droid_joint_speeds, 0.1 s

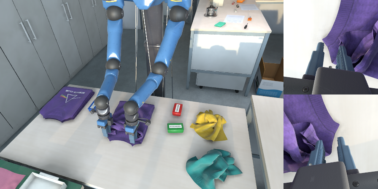R joints -12 39 50 -2 -82 -77, 674 -94 843, 14 0 -99, 99 -1 14, 26. L joints -14 41 47 -2 -81 -76, 677 78 843, 13 0 -99, -99 0 -13, 26. Torso joints 697. Base. Camera 1277 402 1713, -72 -29 -63, -31 95 -8

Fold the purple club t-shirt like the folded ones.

[0.03, -0.13, 0.45, -0.02, -0.19, -0.04, 0.73, 0.03, -0.16, 0.52, -0.02, -0.22, -0.03, 0.72, 0.000, 0.000, 0.000, 0.00]
